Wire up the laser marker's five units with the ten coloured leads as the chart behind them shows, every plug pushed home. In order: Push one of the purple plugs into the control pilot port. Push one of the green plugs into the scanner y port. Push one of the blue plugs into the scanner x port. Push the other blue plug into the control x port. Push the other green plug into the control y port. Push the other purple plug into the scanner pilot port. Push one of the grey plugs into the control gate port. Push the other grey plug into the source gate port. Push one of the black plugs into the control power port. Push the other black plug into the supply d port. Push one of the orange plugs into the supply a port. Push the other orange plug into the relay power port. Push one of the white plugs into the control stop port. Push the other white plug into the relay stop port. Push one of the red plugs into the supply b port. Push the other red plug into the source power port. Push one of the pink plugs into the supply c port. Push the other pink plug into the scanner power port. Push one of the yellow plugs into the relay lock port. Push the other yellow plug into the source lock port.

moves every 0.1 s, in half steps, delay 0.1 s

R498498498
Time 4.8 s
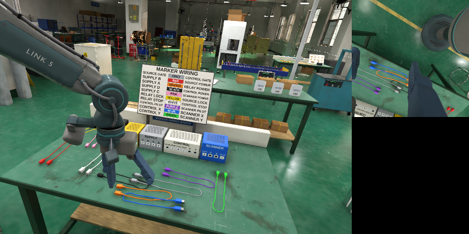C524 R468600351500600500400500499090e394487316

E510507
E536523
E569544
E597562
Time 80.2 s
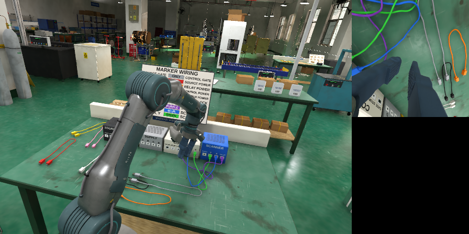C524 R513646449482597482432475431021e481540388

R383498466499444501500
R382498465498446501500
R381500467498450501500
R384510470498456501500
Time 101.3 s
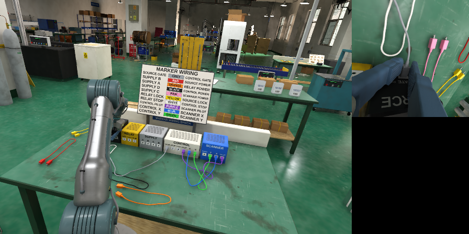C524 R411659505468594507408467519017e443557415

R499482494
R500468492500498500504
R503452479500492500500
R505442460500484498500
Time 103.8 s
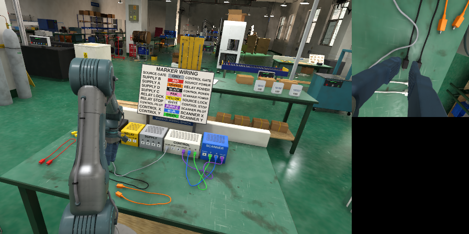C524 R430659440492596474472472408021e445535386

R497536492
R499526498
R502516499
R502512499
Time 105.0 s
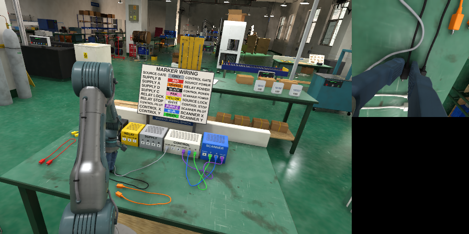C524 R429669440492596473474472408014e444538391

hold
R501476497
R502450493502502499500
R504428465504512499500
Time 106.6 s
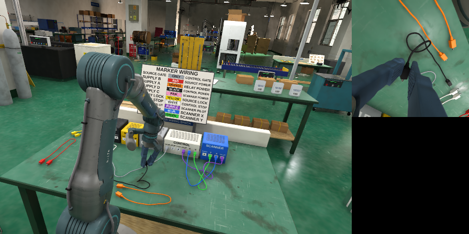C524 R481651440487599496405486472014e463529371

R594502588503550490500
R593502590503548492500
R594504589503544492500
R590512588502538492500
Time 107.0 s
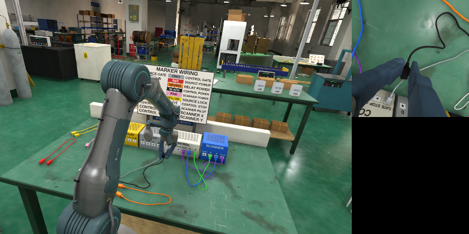C524 R500651459491600500401491506014e472536385

R580524585501530492500
R554538567501518494500
R525542548
R509532535
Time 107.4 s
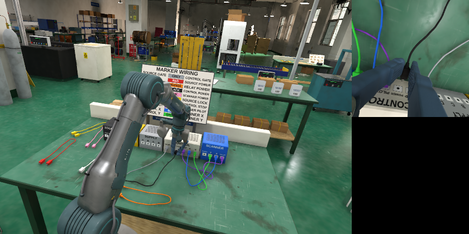C524 R513659474495600501402495520014e480546397

R504516528
R501506516
hold
hold
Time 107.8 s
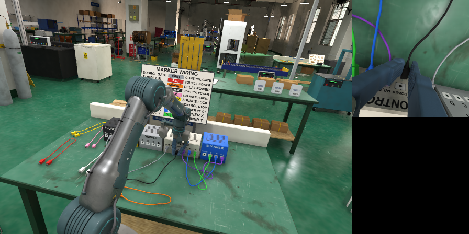C524 R513661477495600501402495520014e481548401

hold
R500498500
R501498504
R501496506
R499496506
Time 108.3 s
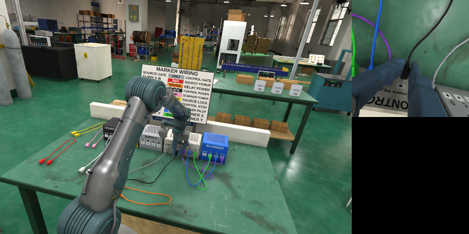C524 R514661477495600501402495520014e481549401

R499496506
R500498508
R500496510
R503496514
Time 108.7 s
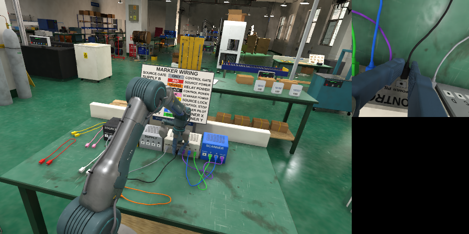C524 R514661479495600501402495520014e481550403

R502498510
R500498510
R500498510
R501498512
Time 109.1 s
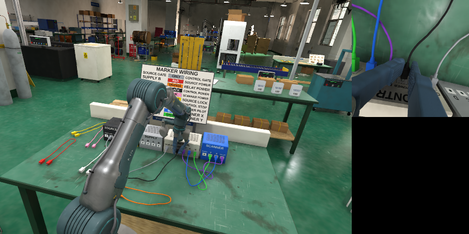C524 R514661481495600501402495520014e482551404

R501498516
R502498518
hold
R501498506
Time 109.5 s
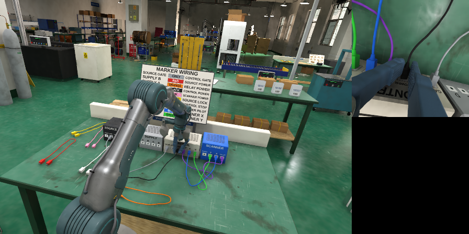C524 R515661482495600500402495521014e482553405

R500498500
R499498496
R497498495
R497498495500500502500
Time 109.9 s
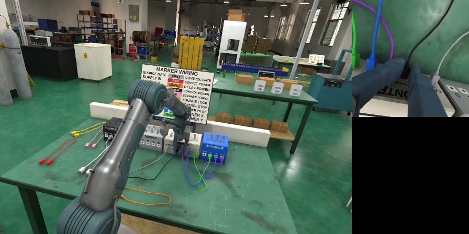C524 R515661482495600501402495520014e482552404

hold
hold
R498496500
R499498504498500500510
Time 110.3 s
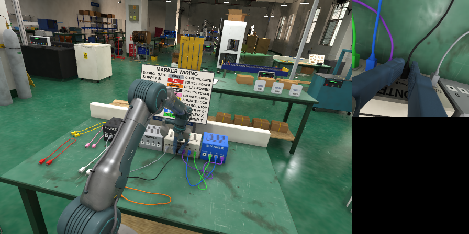C524 R515661482495600502402494520014e482552404

R499498504500500500504
R498498502
R500496500
R501494496
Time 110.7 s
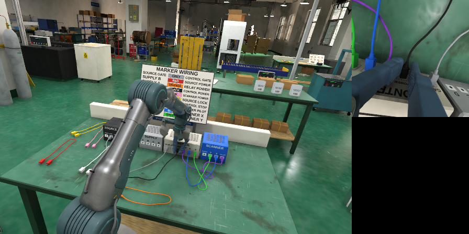C524 R514661483494600501402494520017e482552405

R499482494
R498468490500498498504
R492448481500494500500
R476436472500488502500
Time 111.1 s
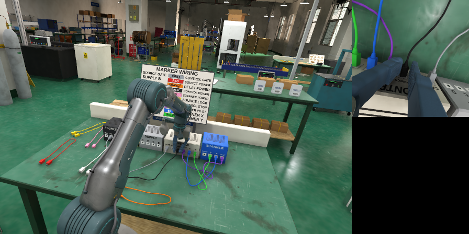C524 R514657482495600501402495519018e481549402

R443442458501474504500
R412456446501458506500
R395476439499446506500
R390490441498440508500
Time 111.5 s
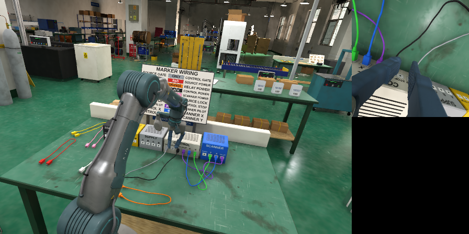C524 R501646473492600500400492496021e472539391

R390498443497436510500
R392498445496432509500
R392498443495430509500
R391498444493430510500
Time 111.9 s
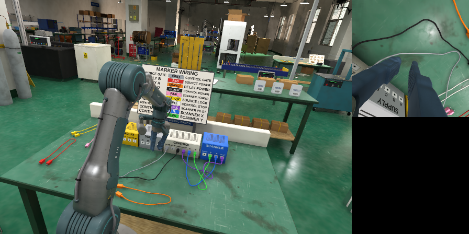C524 R475646460488599492417485446021e463534384

R392498443492432509500
R394498443491432508500
R392498443491434506500
R391498442491438504500
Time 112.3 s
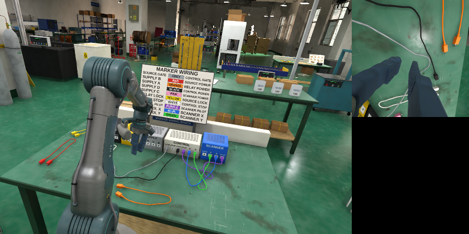C524 R456646450489598482448479417021e455532380

R392502443491446505500
R398506445493454503500
R419514456495470504500
R444520469497484503500
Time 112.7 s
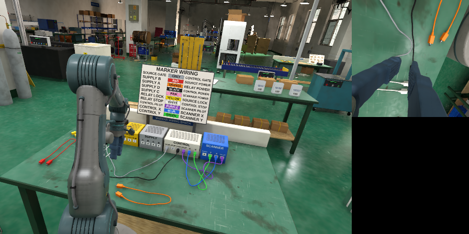C524 R434647439496597474482474405021e447531377

R474516485
hold
R500498498
hold
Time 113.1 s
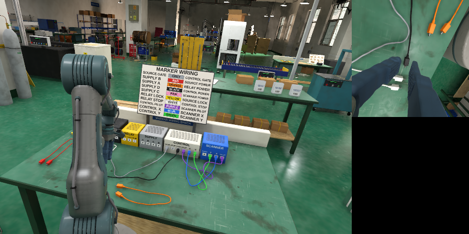C524 R429650436496596473486473405021e446531378

R500500498
R498514490500496500500
R494530481500494500500
R491546473500492500500
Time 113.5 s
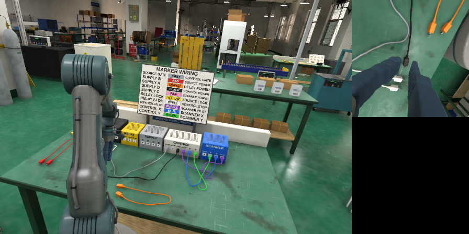C524 R428653434496596473488472405021e445531378

R491556471500490500500
R495550481500492500500
R497536492
R500526498
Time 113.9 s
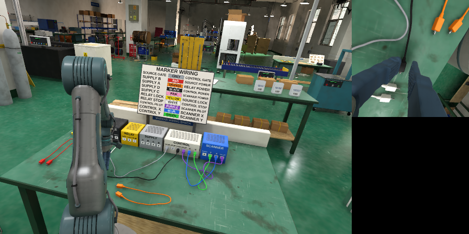C524 R427663430498596472493472404021e443533383

R500522500
R502518500
R502512500
R500506500
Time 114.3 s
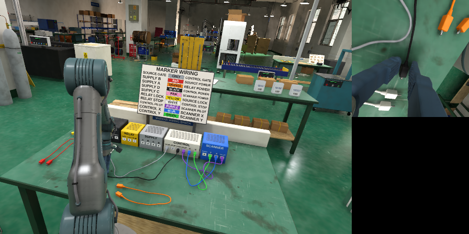C524 R427668431498596472493472404021e442535386

R500502500
hold
R500500500500498500479
hold
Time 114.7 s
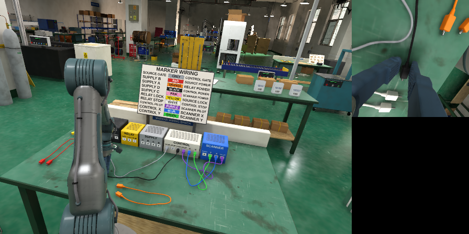C524 R427668431498596472493472404020e442535386

hold
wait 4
R502498498
hold
hold
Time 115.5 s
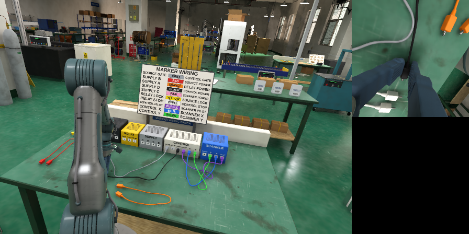C524 R427669431498596472493472404014e442535386

R504472498502502500500
R508446503502508500500
R532430521502528500500
R558434543500550500500
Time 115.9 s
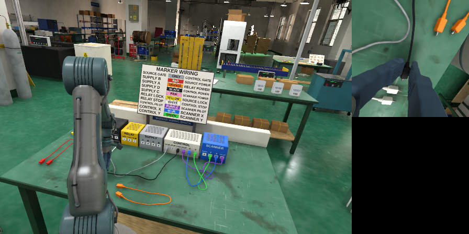C524 R430660433496596474485474405014e445532381

R579454560500568500500
R585474566500578500500
R586490566500582500500
R583494568502584499500
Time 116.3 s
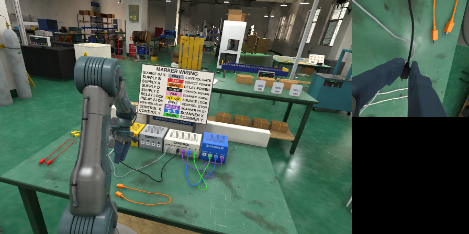C524 R447653446482596479438473426014e454533383

R581494567502584496500
R583494565503584497500
R586494567502584497500
R588496571501582496500
